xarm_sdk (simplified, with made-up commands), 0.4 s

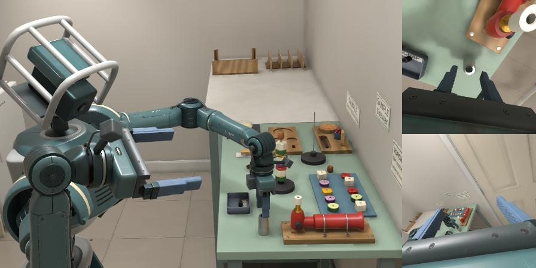R 361 -385 1406, 85 49 -17, 42 -84 -34, 110. L 527 188 966, 1 0 -100, 21 -98 0, 48. Base. Camera 455 -1131 1754, -7 92 -38, 100 5 -6
right.set_servo_cartesian([360.9, -384.6, 1406.3, -116.7, -67.4, -34.9])
right.set_gripper_position(850)
left.set_servo_cartesian([526.6, 187.8, 965.9, 179.9, -0.3, 12.3])
left.set_gripper_position(373)
base.move(0.0, 0.0, 0.0)

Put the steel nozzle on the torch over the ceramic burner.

right.set_servo_cartesian([360.6, -384.5, 1406.4, -116.7, -67.4, -34.9])
left.set_servo_cartesian([527.3, 187.6, 952.1, 179.9, -0.2, 12.3])
base.move(-0.1, 0.3, 0.0)
